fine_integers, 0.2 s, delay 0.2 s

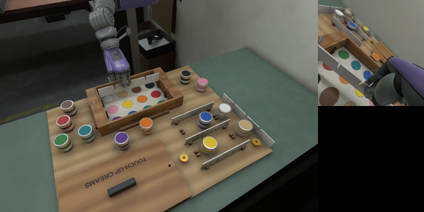R 610 -193 906, 1 -3 -100, 100 3 1, 0, tips 15 41 122, 24 56 121, 6 55 123, -8 28 65, -17 31 58. Base. Camera 1153 -319 1384, -59 30 -75, 45 89 0
61017,-19288,90607,21709,22322,-141,0,1522,4115,12192,2367,5557,12137,609,5497,12270,-828,2847,6527,-1713,3104,5757,0,0,0

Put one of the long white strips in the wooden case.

61016,-19520,89684,21885,22513,283,0,1542,4849,11947,2310,5258,12061,552,5069,12088,-870,2849,6344,-1635,3117,5845,0,0,0
